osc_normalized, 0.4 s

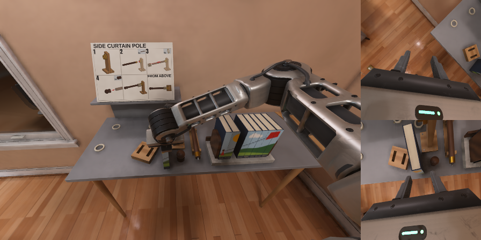R 456 -72 995, 50 -8 -87, -14 -99 1, 48. L 343 398 1104, 47 17 -87, 34 -94 0, 54. Base. Head -17 37. Camera 123 -25 1361, 76 -24 -60, -30 -96 0

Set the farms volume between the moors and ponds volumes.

[0.009, 0.046, 0.002, 0.004, -0.014, -0.003, 0.13, 0.000, 0.000, 0.000, 0.000, 0.000, 0.000, 0.03, 0.000, 0.000, 0.000, 0.000, 0.000]
